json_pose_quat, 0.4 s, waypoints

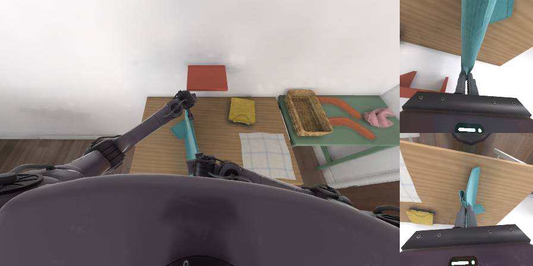R 304 27 227, 40 12 -91, -33 94 -3, 4. L 651 148 229, 64 19 -75, -33 95 -3, 4. Base. Camera 119 7 853, 46 5 -88, 10 -99 0
{"right": {"position": [0.304, 0.027, 0.227], "rotation": [0.214, -0.167, 0.962, 0.023], "gripper": 0.004}, "left": {"position": [0.651, 0.148, 0.229], "rotation": [0.354, -0.160, 0.921, 0.043], "gripper": 0.004}, "base": [0.000, 0.000, 0.000]}

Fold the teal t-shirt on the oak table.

{"right": {"position": [0.323, 0.018, 0.240], "rotation": [0.237, -0.227, 0.944, 0.025], "gripper": 0.002}, "left": {"position": [0.651, 0.183, 0.241], "rotation": [0.374, -0.223, 0.898, 0.056], "gripper": 0.001}}
